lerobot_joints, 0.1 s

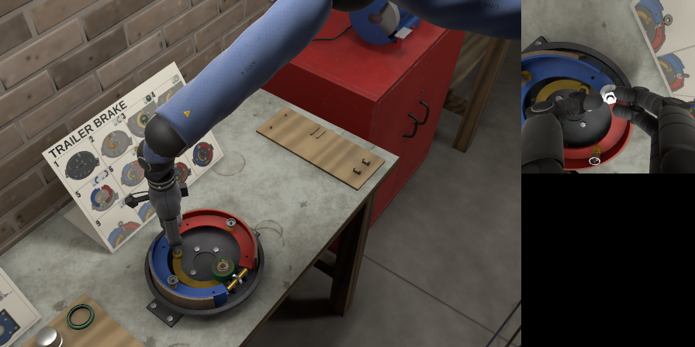R joints 99 0 -145 62 -41 31 -141, 958 -25 78, 0 1 -100, 54 -84 0, 14, tips 0 -19 159, 15 18 160, -15 18 160. Torso joints 897. Base. Camera 519 645 1140, 21 -63 -74, -95 -30 -1
{"j1.pos": 99.1, "j2.pos": 0.3, "j3.pos": -144.9, "j4.pos": 62.3, "j5.pos": -41.2, "j6.pos": 30.7, "j7.pos": -141.2, "grip.pos": 9, "thumb_x.pos": 0.0, "thumb_y.pos": -18.8, "thumb_z.pos": 158.8, "index_x.pos": 15.2, "index_y.pos": 17.6, "index_z.pos": 160.0, "middle_x.pos": -15.2, "middle_y.pos": 17.5, "middle_z.pos": 160.1, "t1.pos": 896.8, "forward.pos": 0.0, "left.pos": 0.0, "turn_left.pos": 0.0}

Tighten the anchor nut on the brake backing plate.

{"j1.pos": 98.3, "j2.pos": 0.8, "j3.pos": -143.1, "j4.pos": 61.4, "j5.pos": -43.4, "j6.pos": 30.3, "j7.pos": -141.8, "grip.pos": 4, "thumb_x.pos": 0.0, "thumb_y.pos": -15.1, "thumb_z.pos": 158.1, "index_x.pos": 15.2, "index_y.pos": 14.8, "index_z.pos": 160.1, "middle_x.pos": -15.2, "middle_y.pos": 12.5, "middle_z.pos": 160.1, "t1.pos": 897.1, "forward.pos": 0.0, "left.pos": 0.0, "turn_left.pos": 0.0}
